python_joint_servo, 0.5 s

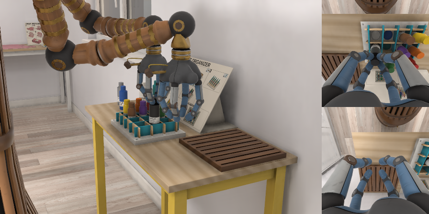R joints 101 -32 -78 121 -33 -110 -87, 497 -250 998, -1 0 -100, 66 76 0, 37, tips 0 -28 179, 28 0 179, 0 28 179, -28 0 179. L joints 41 49 -103 110 47 -93 31, 518 42 975, 0 -2 -100, -76 65 -1, 20, tips 0 19 178, 20 0 179, 0 -20 178, -20 1 179. Torso joints 583. Base. Camera 21 -1302 1351, 35 90 -27, 93 -36 0
right.servo_j([1.765, -0.559, -1.356, 2.103, -0.581, -1.915, -1.518])
right.gripper.move(0.037)
right.move_thumb(0.000, -0.028, 0.179)
right.move_index(0.028, 0.000, 0.179)
right.move_middle(0.000, 0.028, 0.179)
right.move_ring(-0.028, 0.000, 0.179)
left.servo_j([0.723, 0.852, -1.793, 1.919, 0.826, -1.623, 0.544])
left.gripper.move(0.020)
left.move_thumb(0.000, 0.019, 0.178)
left.move_index(0.020, 0.000, 0.179)
left.move_middle(0.000, -0.020, 0.178)
left.move_ring(-0.020, 0.001, 0.179)
torso.move(0.583)
base.move(0.000, 0.000, 0.000)

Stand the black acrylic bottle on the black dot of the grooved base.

right.move_thumb(0.000, -0.029, 0.179)
right.move_middle(0.000, 0.029, 0.179)
left.servo_j([0.731, 0.834, -1.818, 1.889, 0.800, -1.591, 0.528])
left.gripper.move(0.005)
left.move_thumb(0.000, 0.009, 0.171)
left.move_index(0.000, 0.000, 0.168)
left.move_middle(0.000, -0.002, 0.169)
left.move_ring(0.000, -0.002, 0.168)
